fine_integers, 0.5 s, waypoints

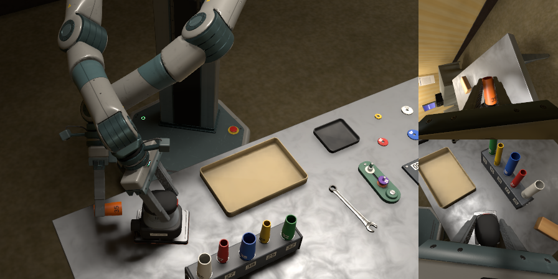R 776 117 113, 3 41 -91, 100 -8 0, 65. L 792 -58 61, 74 15 -66, -61 -26 -74, 30. Camera 1520 317 1240, -65 -9 -75, -16 99 2
77634,11698,11349,-20759,-19130,-4374,6532,79204,-5846,6130,-19681,14031,-7487,3009

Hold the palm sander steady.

77612,11768,10618,-20776,-19099,-4405,5600,81275,-4216,3500,-18121,16305,-7547,129
